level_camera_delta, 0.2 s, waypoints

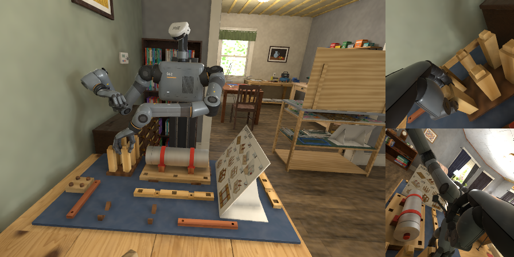R -354 267 940, 38 91 -16, 83 -41 -37, 0, tips 16 40 107, 24 50 108, 6 44 69, -13 41 61. L -319 449 868, 0 100 0, 100 0 -5, 26, tips 16 -28 123, 26 -70 125, 6 -71 125, -14 -64 121. Base. Camera 1322, 2 34 94, 100 -5 0

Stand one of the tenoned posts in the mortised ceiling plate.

R500500500t501501500i500498500m500500500r500500500 L508476497500500500485t504473490i499518495m500512497r500501500 B500500500
